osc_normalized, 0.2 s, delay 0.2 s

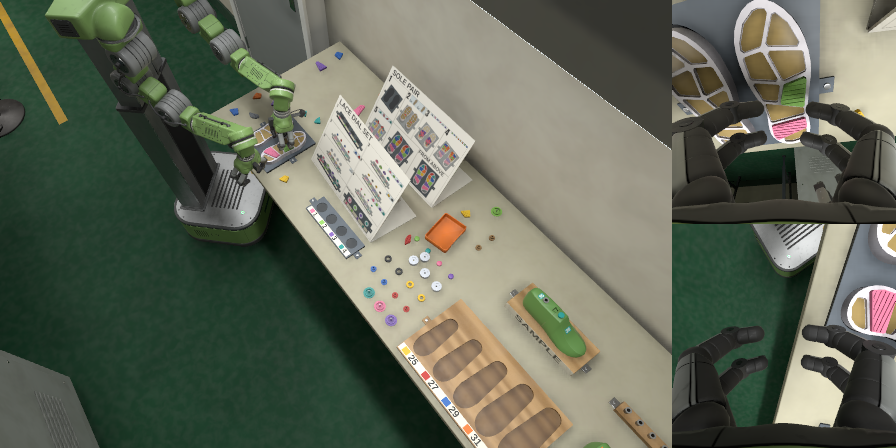R 388 -317 68, -17 11 -98, 52 86 0, 36, tips 18 -27 131, 18 26 131, -18 26 130, -18 -26 131. L 468 -153 58, -16 -11 -98, 54 -84 1, 40, tips 18 29 132, 18 -28 131, -18 -26 131, -18 26 131. Base. Camera 996 -1274 1593, -15 46 -88, 98 17 -8

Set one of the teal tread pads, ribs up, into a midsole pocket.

[0.000, 0.000, 0.000, 0.000, 0.000, 0.000, 0.43, 0.000, 0.000, 0.000, 0.000, 0.000, 0.000, 0.000, 0.000, 0.000, 0.000, 0.000, 0.000, 0.053, 0.303, -0.007, 0.002, 0.005, 0.063, 0.40, 0.000, 0.000, 0.000, 0.000, 0.000, 0.000, 0.000, 0.000, 0.000, 0.000, 0.000, 0.000, 0.000, 0.000, 0.000]
